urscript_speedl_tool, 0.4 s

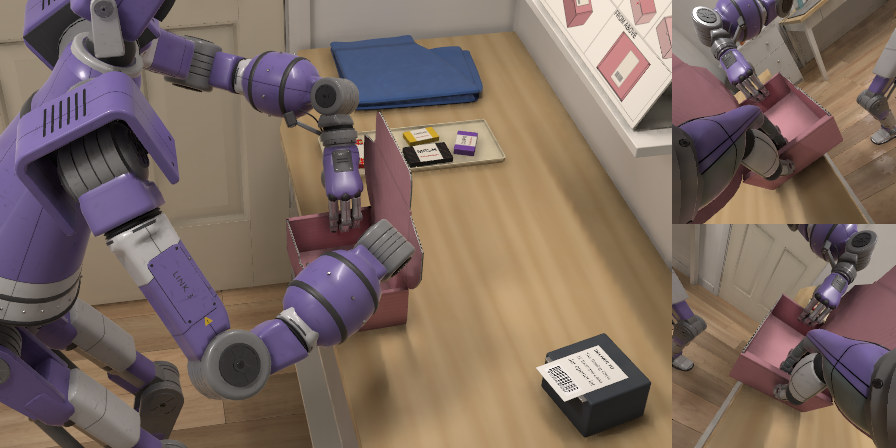R 41 1215 1352, 0 100 0, -17 0 99, 9, tips 15 34 124, 21 57 125, 4 57 126, -12 58 122. L 3 1215 1572, 0 100 0, -17 0 99, 8, tips 15 -34 124, 21 -57 126, 4 -57 125, -13 -57 122. Base. Camera 2023, 0 61 79, 100 0 0

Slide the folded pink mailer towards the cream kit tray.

speedl(in_tool([0.000, 0.000, 0.000, 0.00, 0.00, 0.00]), a=5) # right
rq_move(255) # right
set_thumb([0.002, 0.023, -0.008]) # right
set_index([-0.001, -0.013, -0.004]) # right
set_middle([0.000, -0.005, -0.003]) # right
set_ring([-0.001, 0.001, -0.002]) # right
speedl(in_tool([0.000, 0.000, 0.000, 0.00, 0.00, 0.00]), a=5) # left
rq_move(255) # left
set_thumb([0.001, -0.024, -0.008]) # left
set_index([-0.002, 0.015, -0.006]) # left
set_middle([0.000, 0.004, -0.002]) # left
set_ring([0.000, 0.007, -0.001]) # left
set_base([0.000, 0.000, 0.000])
